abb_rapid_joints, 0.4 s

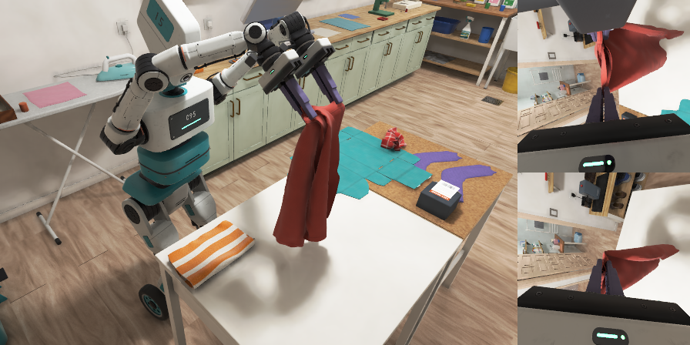R joints 147 -3 -125 50 -64 72 139, 636 -38 660, 76 -9 -64, -64 4 -77, 9. L joints 137 16 -103 56 105 -71 -55, 655 86 665, 74 -19 -64, -65 5 -76, 4. Torso joints 322. Base. Camera 1011 -835 1099, -45 67 -59, 82 57 3
T_ROB_R: MoveAbsJ [147.4,-3.4,-125.2,50.4,-63.6,72.1,139.3], vmax, fine, tool0;
T_ROB_R: g_MoveTo 9.1;
T_ROB_L: MoveAbsJ [137.2,16.0,-103.4,56.5,105.2,-70.6,-55.4], vmax, fine, tool0;
T_ROB_L: g_MoveTo 3.9;
Set_torso [321.6];
Set_base [0.0,0.0,0.0];

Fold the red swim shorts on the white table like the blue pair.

T_ROB_R: MoveAbsJ [147.5,-4.4,-125.3,47.7,-64.5,71.9,138.2], vmax, fine, tool0;
T_ROB_R: g_MoveTo 4.8;
T_ROB_L: MoveAbsJ [137.6,15.1,-102.9,54.2,104.4,-69.8,-56.3], vmax, fine, tool0;
T_ROB_L: g_MoveTo 0.0;
